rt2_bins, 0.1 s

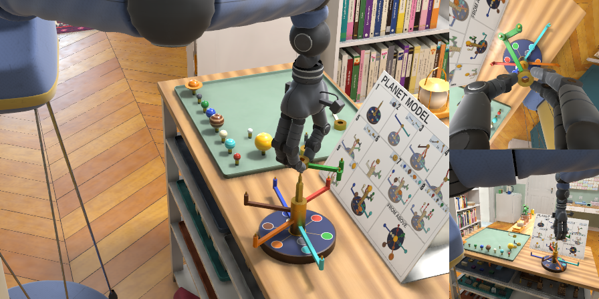R 659 -426 214, -2 -4 -100, -83 -56 4, 21, tips 0 -22 175, 15 21 177, -15 23 177. Base. Camera 273 -1669 1047, 15 83 -53, 98 -18 -1

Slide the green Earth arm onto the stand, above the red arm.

0 128 128 125 128 128 128 245 128 128 128 128 128 128 128 128 128 128 128 128
